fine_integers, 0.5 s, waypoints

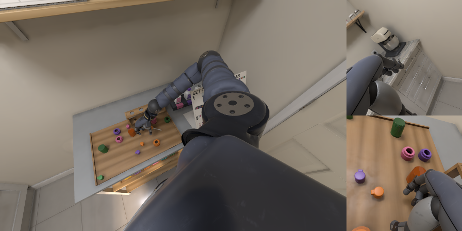R 420 -212 55, -22 12 -97, 84 53 -13, 35, tips 15 12 124, 15 81 125, 6 43 74, -10 40 66, -21 39 59. L 429 419 386, 32 12 -94, -88 -32 -34, 96, tips 15 12 123, 21 -106 124, 4 -106 125, -13 -107 122, -28 -104 102. Base. Head -54 55. Camera 93 -59 702, 34 -46 -82, -81 -59 0
42008,-21215,5505,-14058,-25240,64,3509,1508,1221,12428,1470,8149,12521,571,4311,7417,-1025,3987,6621,-2147,3926,5938,42905,41926,38596,-23247,16329,-2917,9600,1507,1199,12309,2109,-10566,12423,398,-10619,12530,-1254,-10691,12154,-2814,-10437,10222,0,0,0,-9419,9608

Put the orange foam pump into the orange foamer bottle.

42889,-23097,6082,-7151,-28550,2304,3585,1434,1135,12393,1473,8158,12518,569,4312,7427,-1032,3992,6658,-2121,3928,5939,42903,41938,38591,-23252,16335,-2921,9600,1506,1197,12309,2111,-10564,12424,397,-10617,12530,-1256,-10692,12153,-2815,-10436,10223,0,-2,-4,-9408,9606
